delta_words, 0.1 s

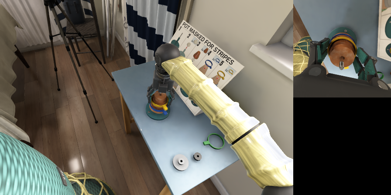R 83 559 445, -1 100 0, 100 1 -9, 78. Camera 1413, 3 78 63, 100 -4 0

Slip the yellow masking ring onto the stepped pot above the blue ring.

R down 5 close 10
